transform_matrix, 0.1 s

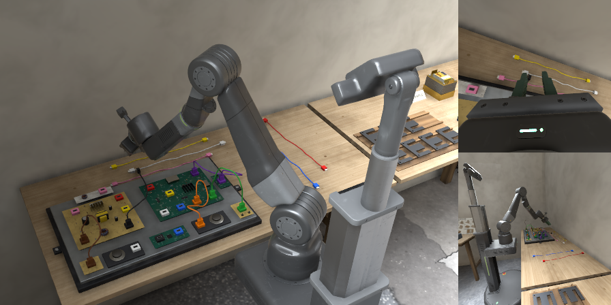R 644 234 145, 67 -8 -74, 27 -90 33, 30. Base. Camera -741 671 1206, 69 -39 -61, -48 -88 2
matrix: 0.695 0.268 0.667 0.644 0.420 -0.904 -0.075 0.234 0.583 0.333 -0.741 0.145; gripper: 0.030
base: 0.000 0.000 0.000

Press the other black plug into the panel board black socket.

matrix: 0.740 0.154 0.655 0.652 0.270 -0.960 -0.079 0.231 0.616 0.236 -0.752 0.120
